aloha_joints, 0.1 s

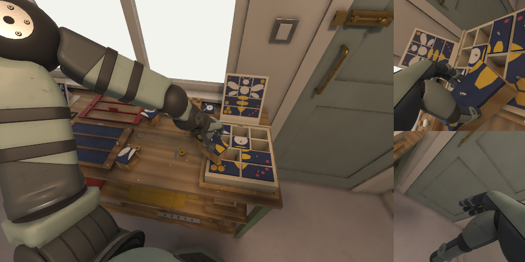R joints 153 -12 -60 123 -57 -9 -17, 430 -356 262, 0 0 -100, 100 0 0, 81, tips 13 -10 103, 18 89 104, 3 90 105, -11 90 102. L joints 149 27 30 129 28 9 -23, 467 143 176, 2 2 -100, -94 34 -1, 49, tips 12 -8 105, 20 -70 105, 5 -70 105, -8 -36 47. Torso joints 699. Base. Head 26 49. Camera 124 35 630, 59 29 -75, 44 -90 0
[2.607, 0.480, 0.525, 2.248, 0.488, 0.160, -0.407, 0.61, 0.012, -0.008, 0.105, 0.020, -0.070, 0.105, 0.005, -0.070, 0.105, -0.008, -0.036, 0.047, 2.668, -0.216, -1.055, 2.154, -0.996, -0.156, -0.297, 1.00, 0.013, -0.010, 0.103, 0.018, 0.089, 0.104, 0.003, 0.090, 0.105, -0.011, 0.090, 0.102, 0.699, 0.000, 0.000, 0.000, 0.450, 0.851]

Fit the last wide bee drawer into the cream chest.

[2.568, 0.239, 0.633, 2.187, 0.694, 0.171, 0.106, 0.42, 0.013, -0.026, 0.103, 0.019, -0.063, 0.105, 0.005, -0.061, 0.104, -0.008, -0.036, 0.047, 2.669, -0.215, -1.056, 2.154, -0.996, -0.157, -0.297, 1.00, 0.013, -0.010, 0.103, 0.018, 0.089, 0.104, 0.003, 0.090, 0.105, -0.011, 0.090, 0.102, 0.699, 0.000, 0.000, 0.000, 0.450, 0.850]
